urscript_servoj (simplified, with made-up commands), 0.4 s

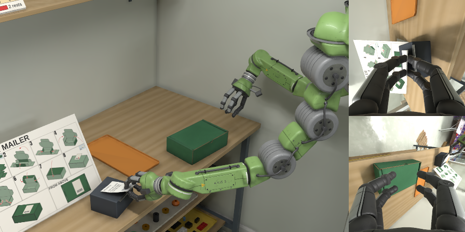R joints 15 -16 61 58 82 -120 -50, 523 -141 187, 21 63 -75, 3 76 65, 44, tips 18 -30 147, 18 30 147, -18 30 147, -18 -29 147. L joints 42 0 27 57 76 -61 -59, 602 437 110, 87 -13 -47, -46 7 -88, 0, tips 18 6 146, 18 -5 147, -18 -6 146, -18 5 146. Torso joints 796. Base. Camera -203 1471 1091, 46 -75 -47, -84 -54 3
right: servoj([0.2554, -0.2844, 1.0613, 1.0126, 1.4372, -2.0867, -0.8793])
right: rq_move(166)
right: set_thumb([0.018, -0.030, 0.147])
right: set_index([0.018, 0.030, 0.147])
right: set_middle([-0.018, 0.030, 0.147])
right: set_ring([-0.018, -0.029, 0.147])
left: servoj([0.7347, -0.0063, 0.4695, 0.9955, 1.3261, -1.0687, -1.0322])
left: rq_move(255)
left: set_thumb([0.018, 0.006, 0.146])
left: set_index([0.018, -0.005, 0.147])
left: set_middle([-0.018, -0.006, 0.146])
left: set_ring([-0.018, 0.005, 0.146])
set_torso([0.796])
set_base([0.000, 0.000, 0.0000])

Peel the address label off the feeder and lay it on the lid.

right: set_ring([-0.018, -0.030, 0.147])
left: servoj([0.7606, -0.1422, 0.6143, 1.1474, 1.2860, -1.2016, -0.8437])
left: set_thumb([0.018, -0.002, 0.141])
left: set_index([0.018, 0.012, 0.138])
left: set_middle([-0.018, 0.008, 0.139])
left: set_ring([-0.018, -0.011, 0.138])
